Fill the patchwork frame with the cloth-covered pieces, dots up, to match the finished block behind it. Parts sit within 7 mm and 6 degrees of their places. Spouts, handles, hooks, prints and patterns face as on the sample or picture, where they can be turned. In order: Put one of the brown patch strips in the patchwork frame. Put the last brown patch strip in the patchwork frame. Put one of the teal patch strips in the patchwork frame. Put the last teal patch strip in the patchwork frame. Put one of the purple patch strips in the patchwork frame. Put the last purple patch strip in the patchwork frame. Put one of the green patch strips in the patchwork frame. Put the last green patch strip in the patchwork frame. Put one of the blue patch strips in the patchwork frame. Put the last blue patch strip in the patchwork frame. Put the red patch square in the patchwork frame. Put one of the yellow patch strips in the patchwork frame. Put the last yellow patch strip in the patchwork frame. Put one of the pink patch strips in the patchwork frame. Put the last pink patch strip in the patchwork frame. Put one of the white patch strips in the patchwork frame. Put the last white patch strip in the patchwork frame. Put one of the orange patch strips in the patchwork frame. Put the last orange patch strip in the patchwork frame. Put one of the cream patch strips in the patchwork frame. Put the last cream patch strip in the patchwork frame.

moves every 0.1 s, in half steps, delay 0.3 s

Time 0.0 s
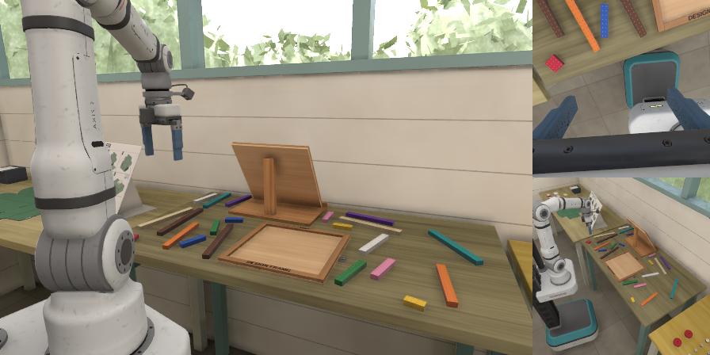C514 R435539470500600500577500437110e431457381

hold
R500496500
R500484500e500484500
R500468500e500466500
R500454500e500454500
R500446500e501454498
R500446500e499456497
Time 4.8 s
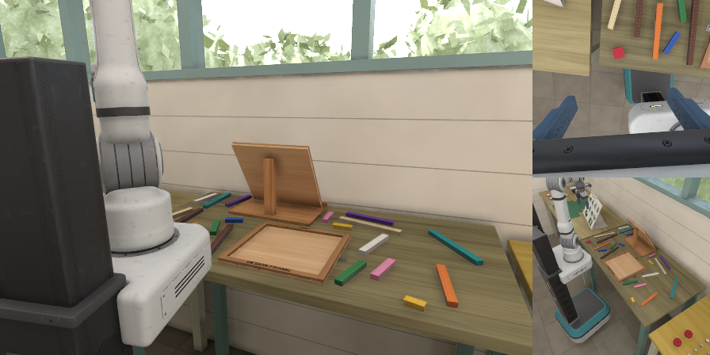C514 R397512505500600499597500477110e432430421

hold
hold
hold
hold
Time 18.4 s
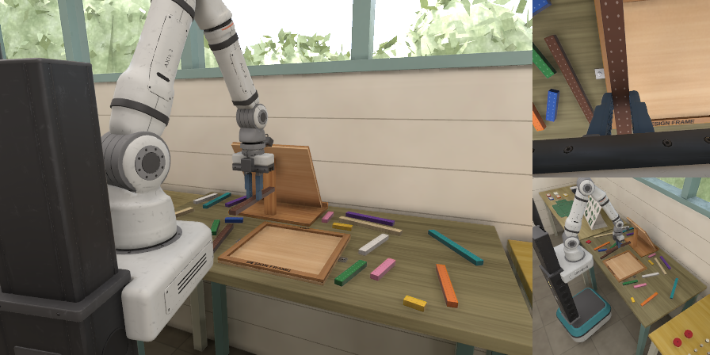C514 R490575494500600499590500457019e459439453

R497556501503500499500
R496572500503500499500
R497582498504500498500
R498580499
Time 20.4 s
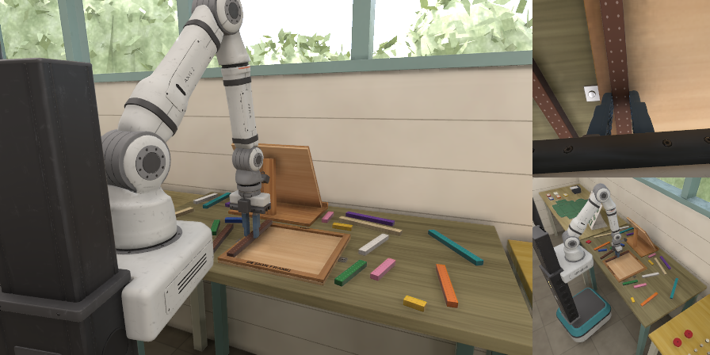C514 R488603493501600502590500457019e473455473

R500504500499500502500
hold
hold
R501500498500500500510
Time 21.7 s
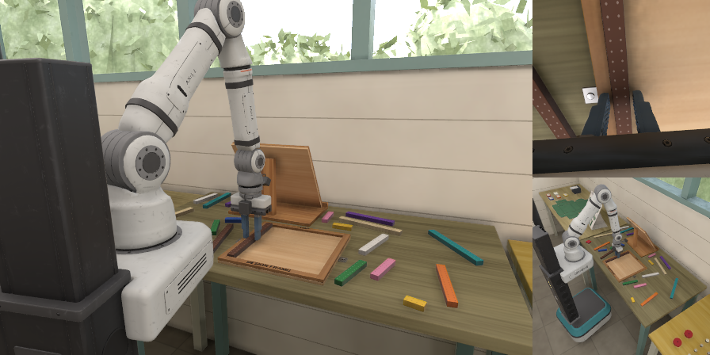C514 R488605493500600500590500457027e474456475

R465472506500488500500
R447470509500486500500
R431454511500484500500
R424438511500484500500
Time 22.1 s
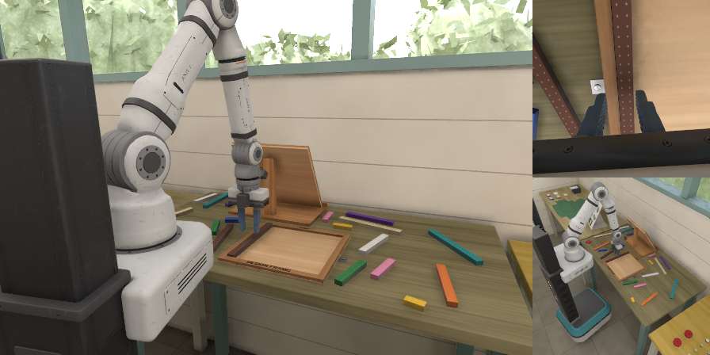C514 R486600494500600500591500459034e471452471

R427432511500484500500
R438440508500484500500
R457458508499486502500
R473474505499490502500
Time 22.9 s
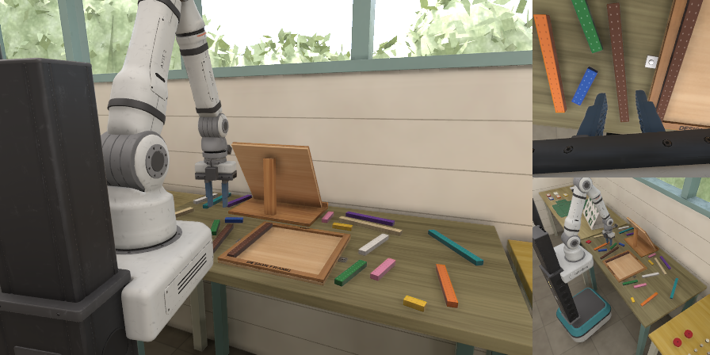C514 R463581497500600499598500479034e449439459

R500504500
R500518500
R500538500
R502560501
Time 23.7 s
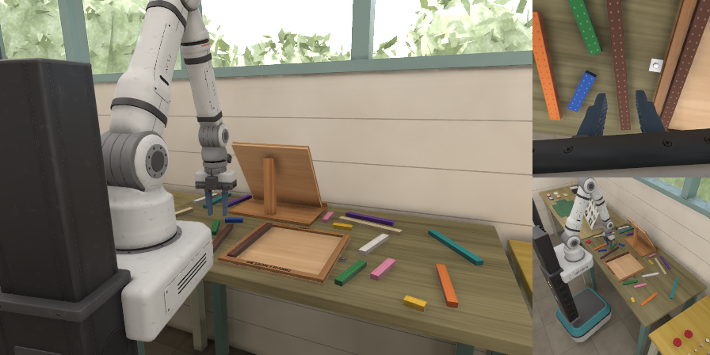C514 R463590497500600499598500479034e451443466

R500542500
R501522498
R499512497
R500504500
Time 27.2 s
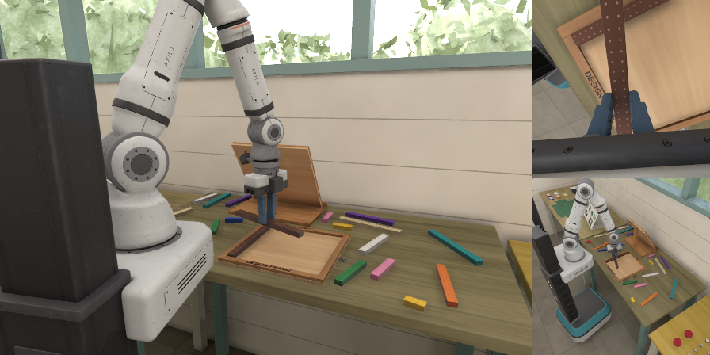C514 R500581465499600500568500573019e468439444

R512488477500476500500
R506494490500486500500
hold
hold
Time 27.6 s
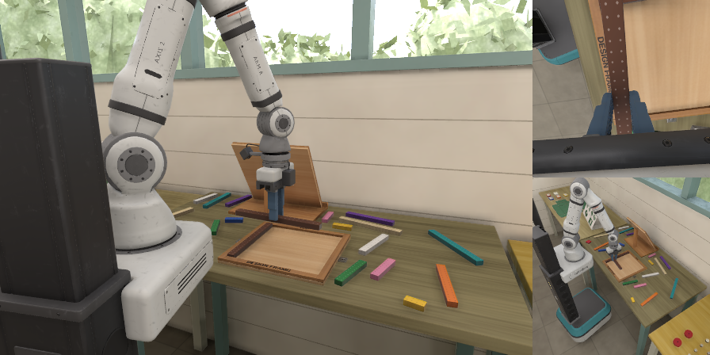C514 R505575455499600500547500588019e465436435

hold
R500514500
R500532500
R500556500
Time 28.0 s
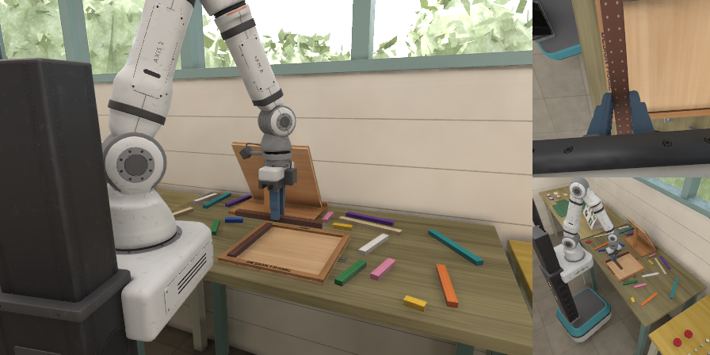C514 R506575455499600500543501590019e464436434

R500574500
R498582499
R498580499
R498564499
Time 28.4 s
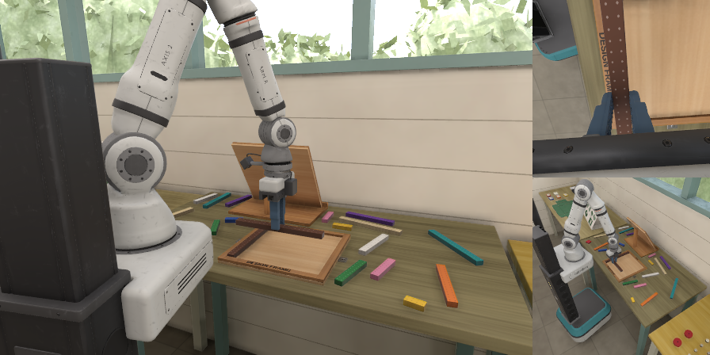C514 R506583455499600500543501590019e471438438

R500544500
R500530500
R500522500
R499514502
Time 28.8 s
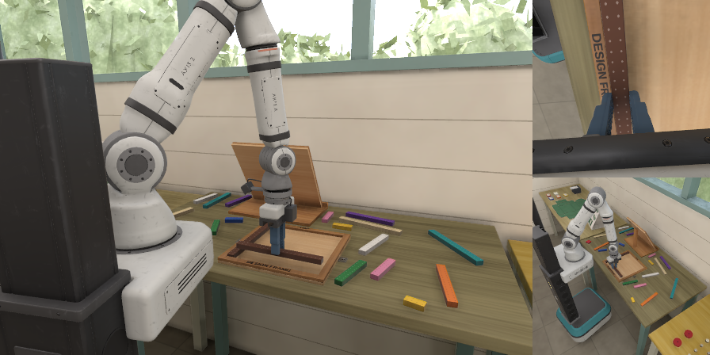C514 R505598455499600500543501590019e486448445

R496506502
R493502503
R492500502
R492498502
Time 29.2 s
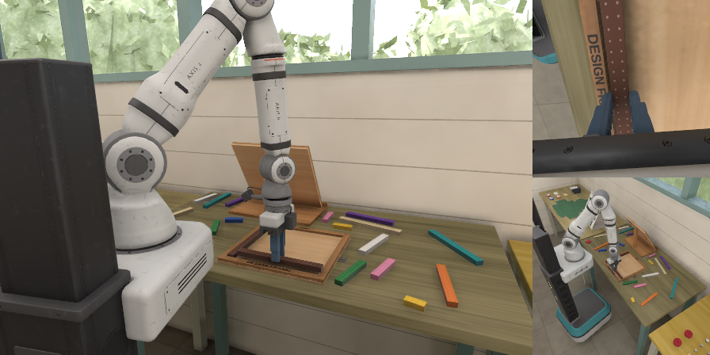C514 R505603455499600500543500590019e491452448

R493498503
hold
R500502500
R500506500
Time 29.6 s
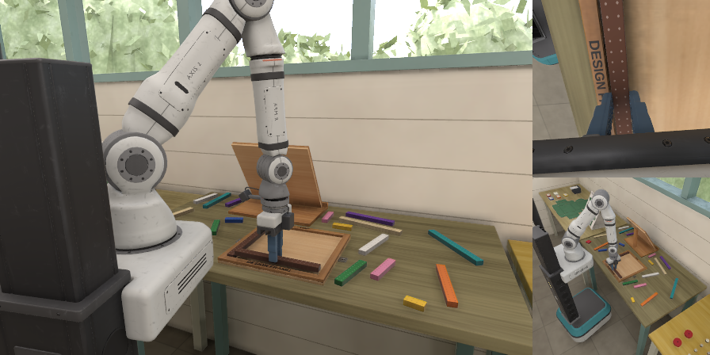C514 R504603455499600500543500590019e491452448

R498510499
R498512496
R496510495
R495504492
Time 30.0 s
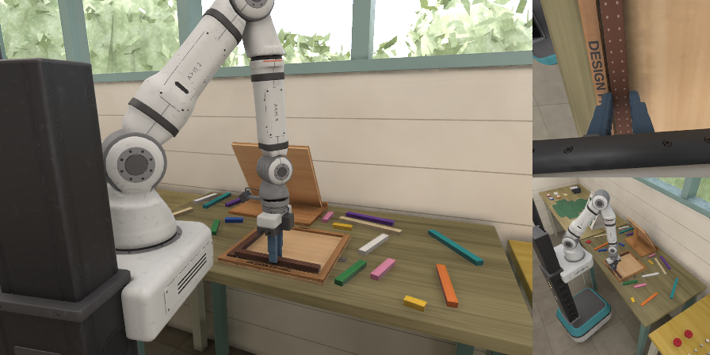C514 R504603455499600500543500590019e491452449

hold
hold
R500500500
hold
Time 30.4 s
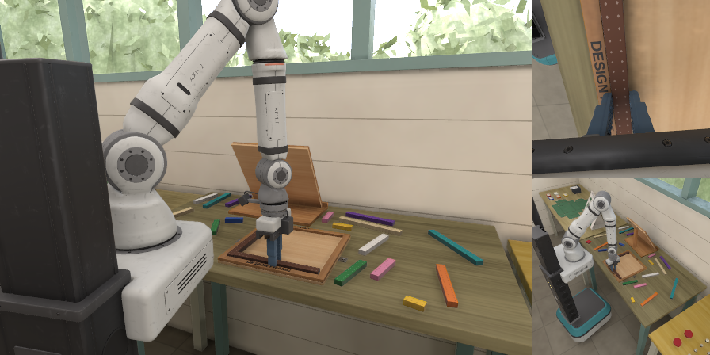C514 R503605454500600500543500590019e493454449

hold
R500500500500500500510
R500500500500500500508
hold
hold
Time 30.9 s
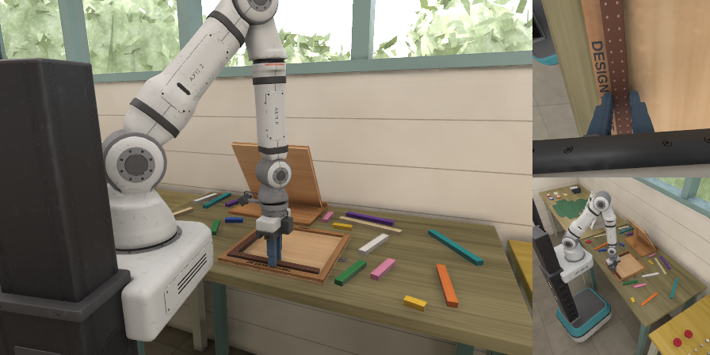C514 R503605454499600500543500590019e493454449

hold
hold
hold
hold
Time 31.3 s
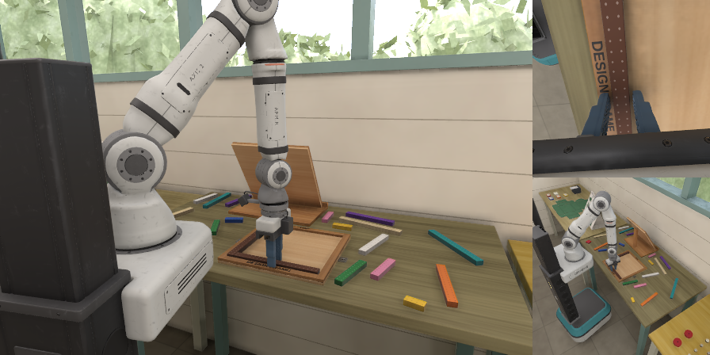C514 R503605454499600500543500590027e493454449

R500488500
R502476501500500500540
R511470502500506500540
R525472506500512500540
R550472510500518500540
R571474514501522498540
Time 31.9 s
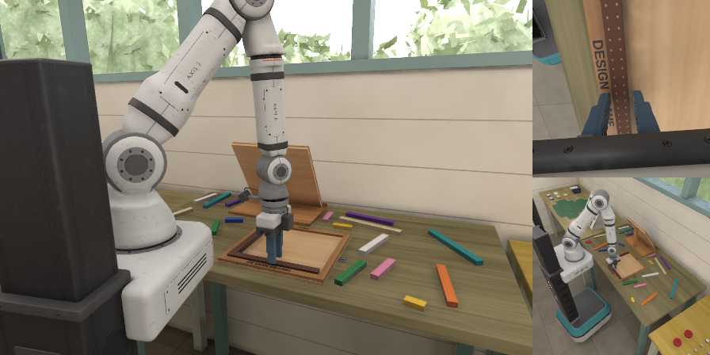C514 R503603454499600500543500590027e491452448

R593478518501524498540
R605486521499524497540
R613494524498524499540
R614498522500524500535
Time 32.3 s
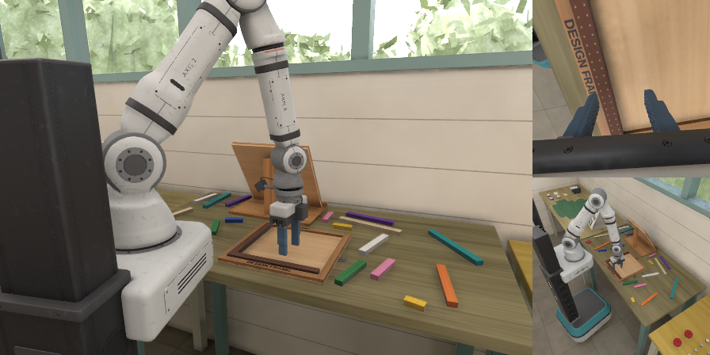C514 R513597456500600500554500584055e488449445

R614498522501524498500
R614498522501524498500
R613490524501526498500
R614482522501526498500
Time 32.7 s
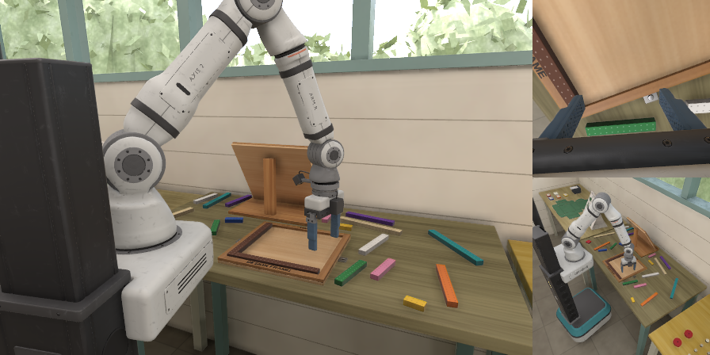C514 R539595461500600500569500572095e495454445

R614476522500524496500
R611476523500524496500
R613476524501524498500
R613476524501524498500
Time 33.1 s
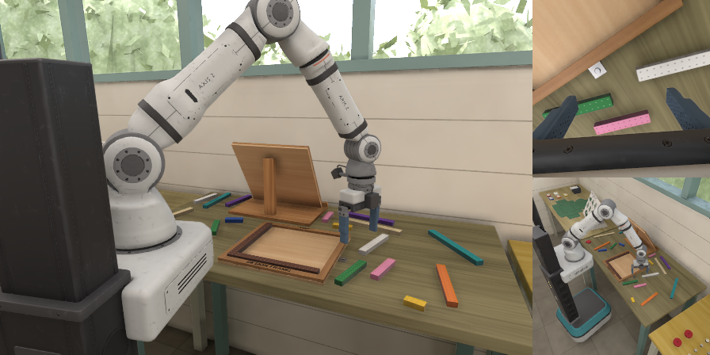C514 R562593466501600500581499558108e504462445

R614476522501524498500
R613474524502524497500
R614474522502524497500
R611476523502524497500
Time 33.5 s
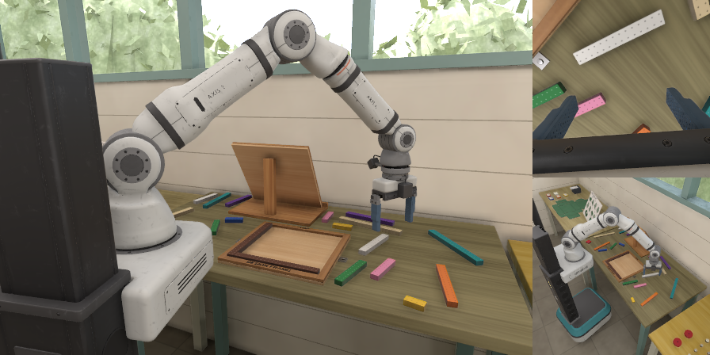C514 R586588471502600500590498543108e512472447

R599480520501524498500
R584482517501522498500
R561486512502520497500
R540490508502516497500
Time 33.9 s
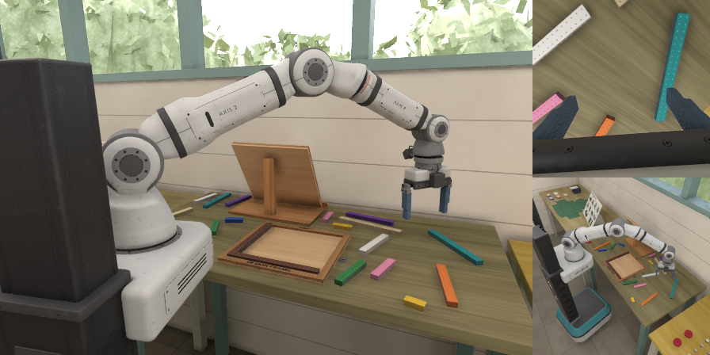C514 R609583476503600500596497527108e522490448

R521494504501510498500
hold
hold
hold
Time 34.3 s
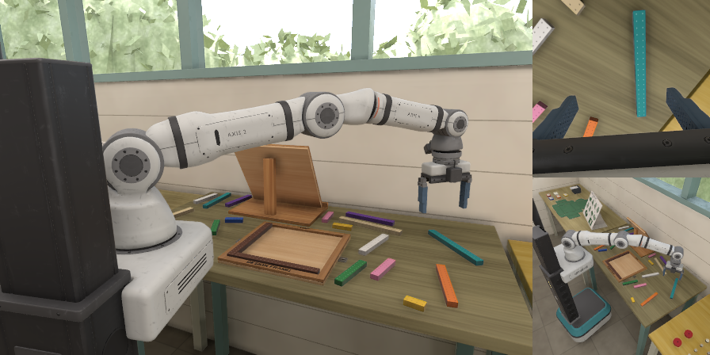C514 R619581478504600501599496514108e529512450

R500516500
R500540500
R498564499501498498500
R500576500
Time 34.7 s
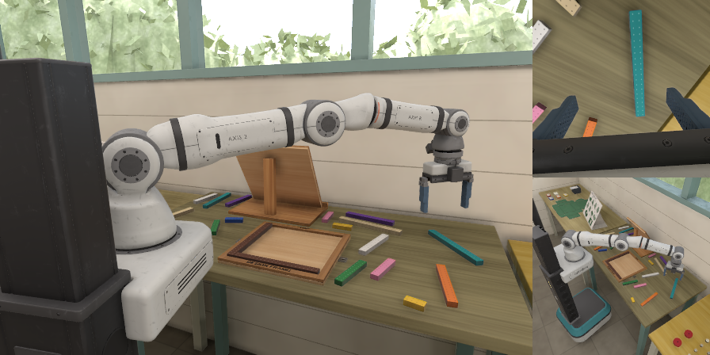C514 R620580478504600501599496513108e529517450

R498582499
R500584500499500497500
R500564500
R498542499
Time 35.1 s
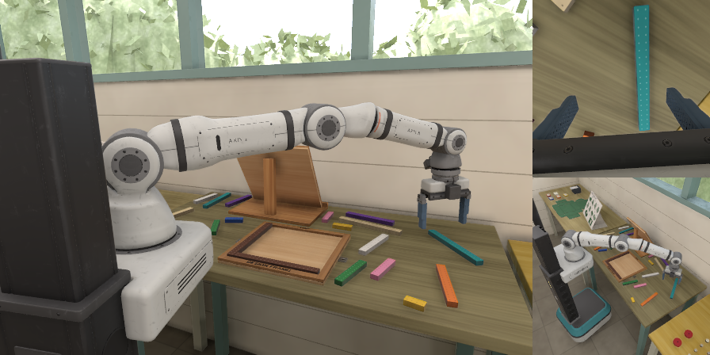C514 R620594478505600501599495514108e530519450

R500524500
R500514500
hold
hold
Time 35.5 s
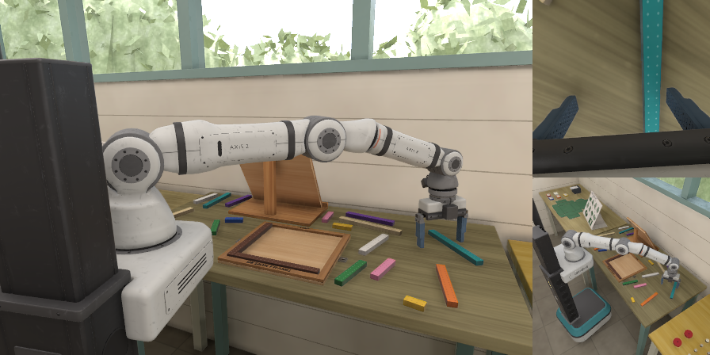C514 R620606478506600501599494514108e530526450

R500500500500500500460
R500500500500500500460
R500500500500500500460
R500498500500500500460
R500500500500500500460
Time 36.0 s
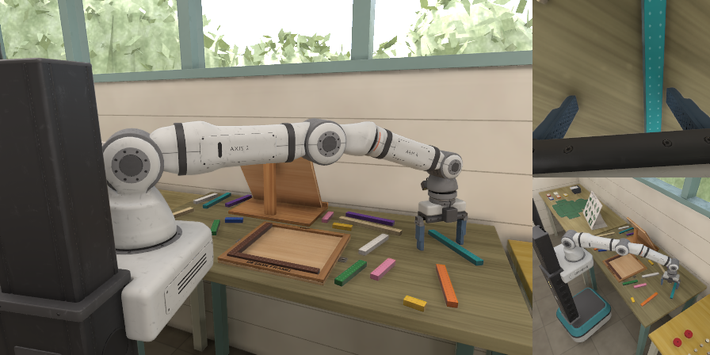C514 R620608478506600501599494514104e530527450

R500500500500500500460
R498500499500500500460
R498500499500500500460
R500500500500500500460
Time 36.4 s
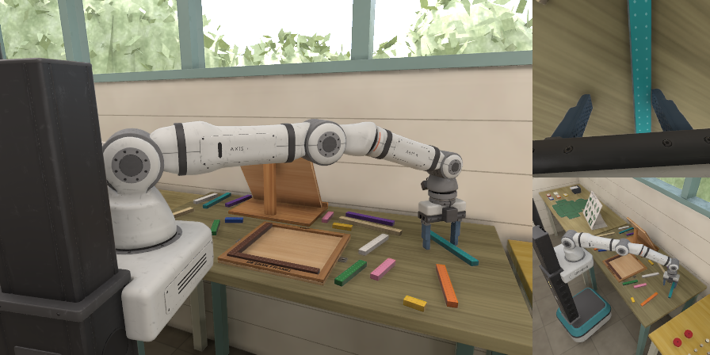C514 R620608478506600501599494514068e530528450

R500498500500500500460
R500500500500500500464
hold
hold
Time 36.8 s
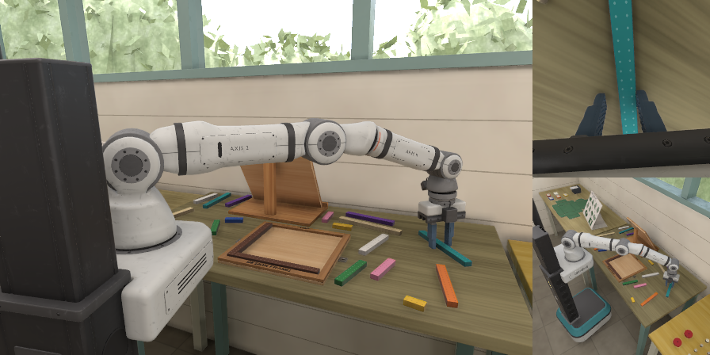C514 R620608478506600501599494514032e530527450

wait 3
R501488498
R498476499
R490462501500502500500
R476460504501506503500
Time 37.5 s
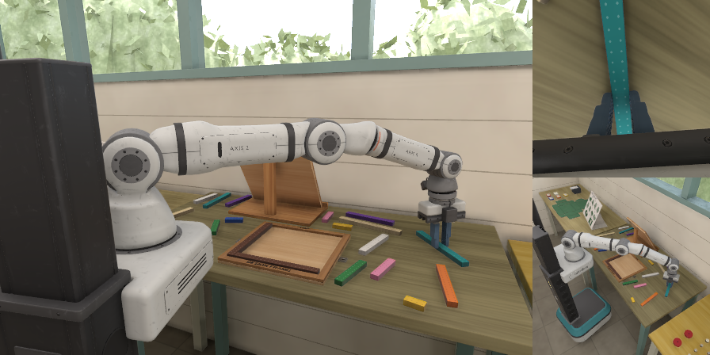C514 R620608478506600501599494514019e530527450

R454460506501510503500
R431466509501512503500
R408470511499514502500
R394480511499514502500
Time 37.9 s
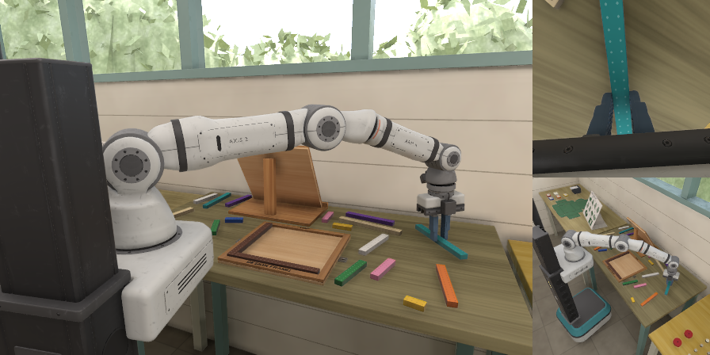C514 R618601478506600501599494512019e529517450

R388492512501512503500
R388498512501512503500
R388502512501514503500
R388502512501514503500
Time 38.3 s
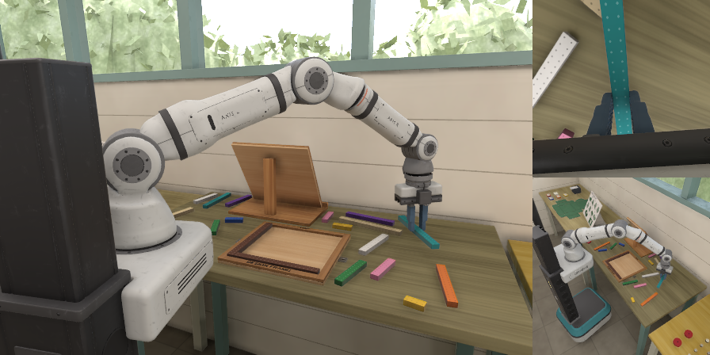C514 R601595480505600500600495502019e521491452

R388500512500512504500
R388500512500512504500
R391500512501514503500
R391500512501514503500
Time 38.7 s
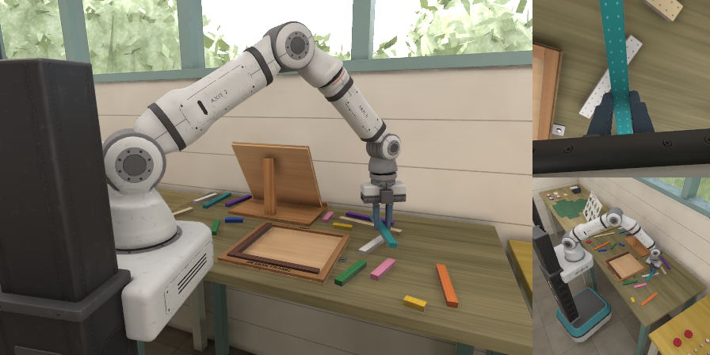C514 R577595483504600501600496493019e511475454

R390500513499512502500
R390500513499512502500
R390500513501514503500
R391498512501514503500
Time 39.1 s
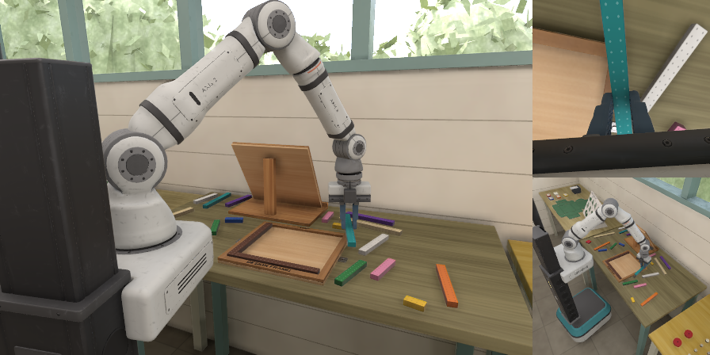C514 R554595485503600501599497483019e501465457

R390498513501514503500
R390500513501512503500
R390502513501512503500
R393504513501514503500
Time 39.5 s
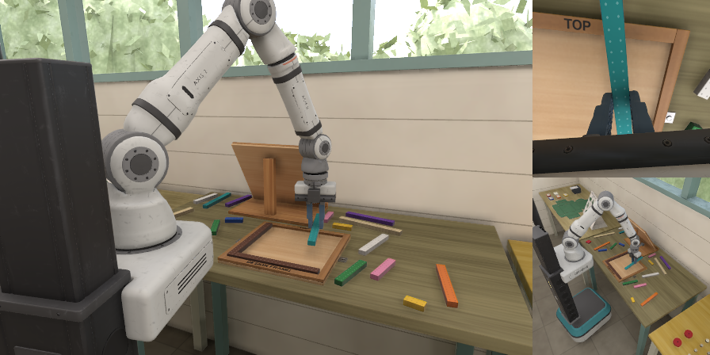C514 R531595488502600500596498474019e490457460

R401506511501514503500
R416508509501512503500
R442506506499510502500
R466504505499508502500
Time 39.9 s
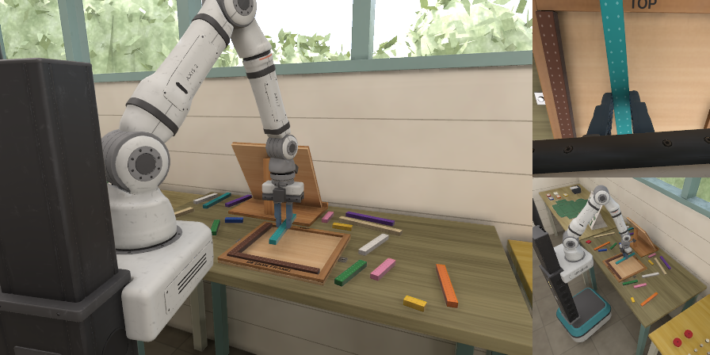C514 R509596491501600500593499465019e480452464

R485502502
hold
hold
hold
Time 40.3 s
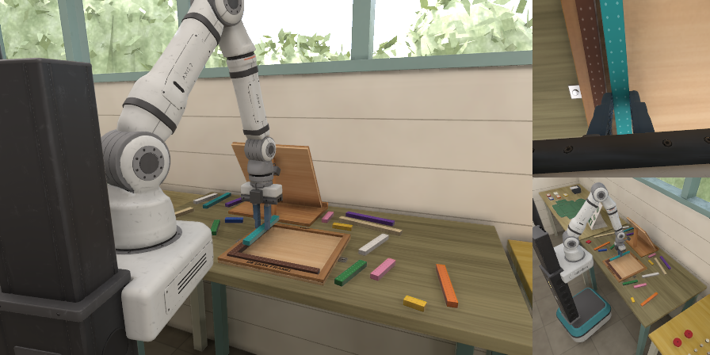C514 R495597492500600499590500457019e474451467

R500510500
R500522500
R499526502
R499524502
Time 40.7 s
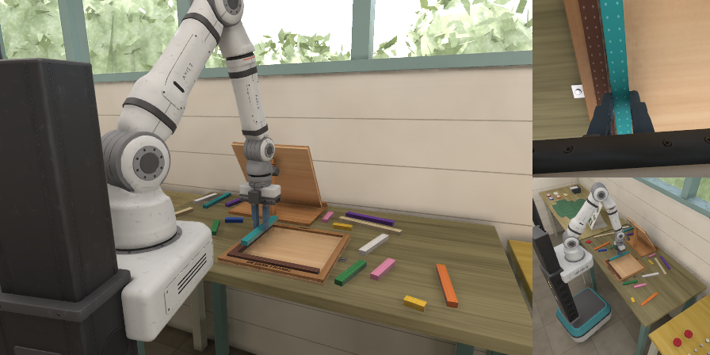C514 R495597492500600500590500457019e474451467

R498518499
R495512497
R492506497
R489502495
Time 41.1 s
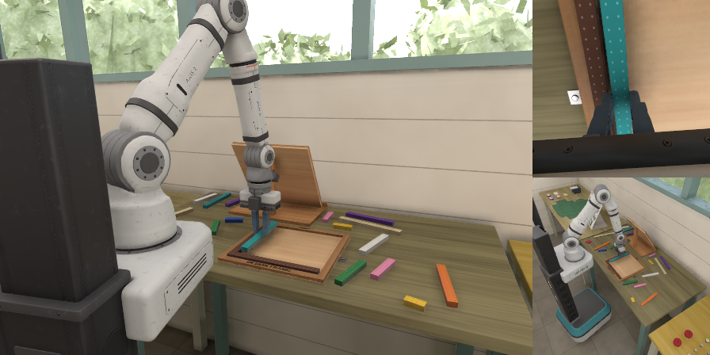C514 R495602492500600500590500457019e476454471

R489500495
R489498495
R496498500
R500500500499500502510
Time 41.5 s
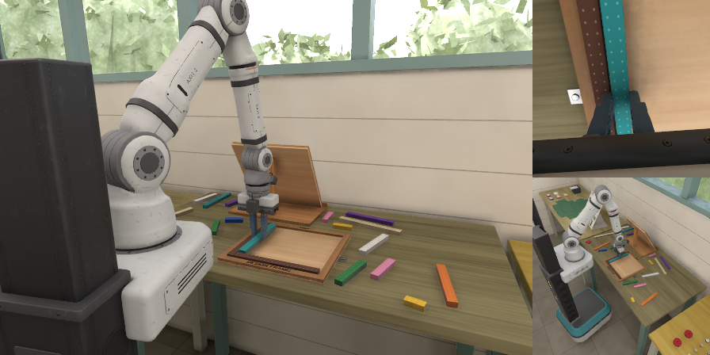C514 R493604492500600500590500457019e477456472

R500500500499500502508
hold
hold
R500500500
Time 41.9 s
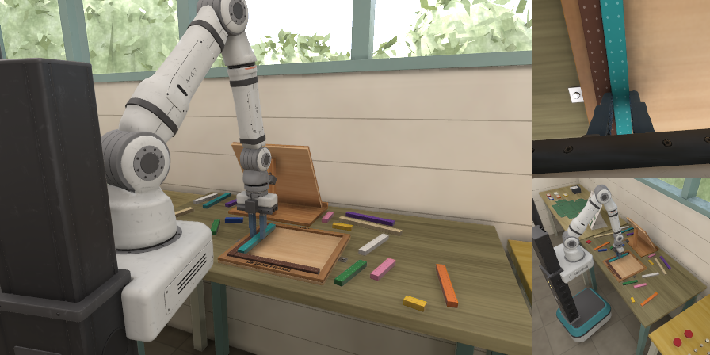C514 R492604491500600500590500457019e476455472

hold
hold
hold
R490480505
R475462513502500501507
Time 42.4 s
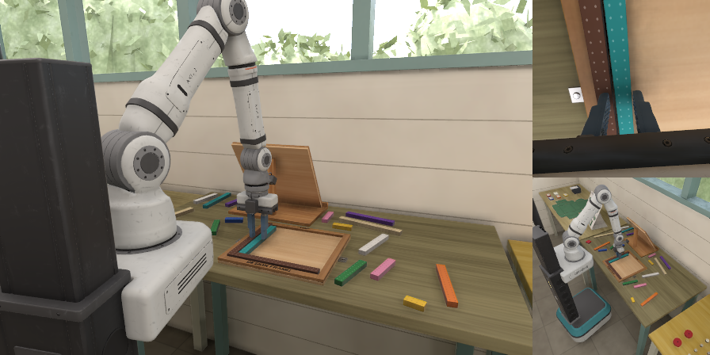C514 R492604491500600499590500457027e477455472

R454460525
R434472537500500500500
R420482552
R412488561
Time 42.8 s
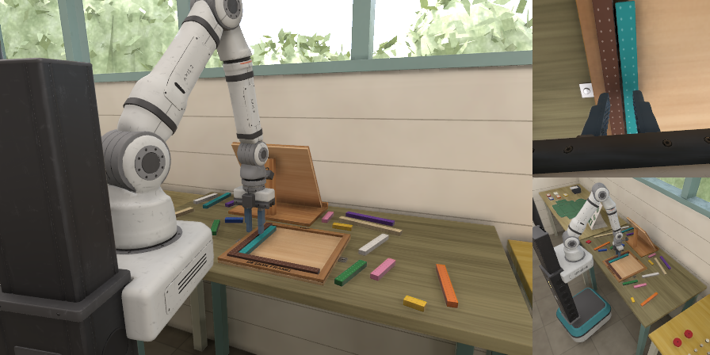C514 R489599493500600500590500457027e473452470

R415494564
R420498568
R425500571
R431500572
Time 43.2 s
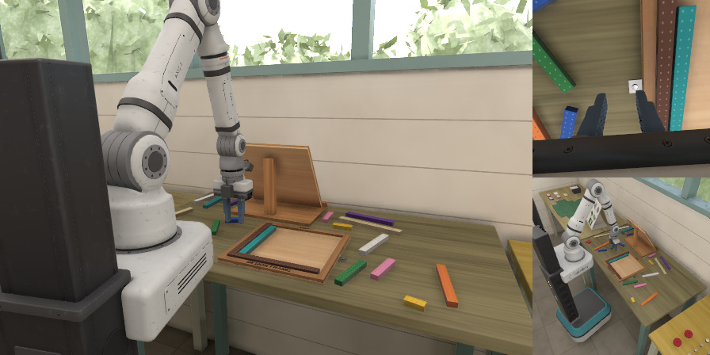C514 R473595504500600499590500457034e461449473

R439498575
R444496578
R452492581
R458488582
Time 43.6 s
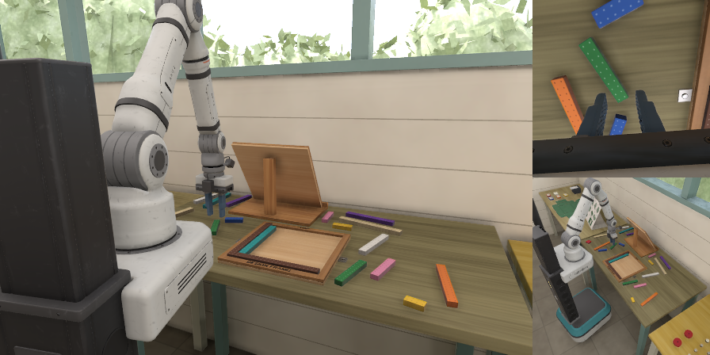C514 R458595518500600499590499457034e450451480

R464484584
R469482587
R477482589
R482482593
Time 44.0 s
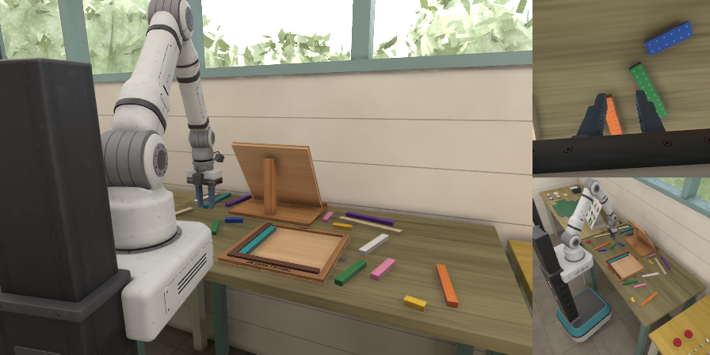C514 R448593535500600499590499457034e443455486

R490484595
R495484598502498501500
R501484600
R507482601
